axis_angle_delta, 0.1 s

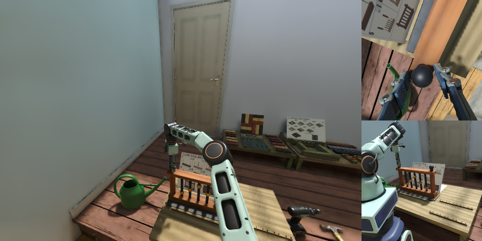R 677 105 497, 0 0 -100, -97 -24 0, 50. Base. Camera 13 124 1067, 93 -11 -34, -12 -99 0

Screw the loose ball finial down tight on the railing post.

rotation: 0.00 -0.02 1.00 28.5
base: 0.0 0.0 0.0
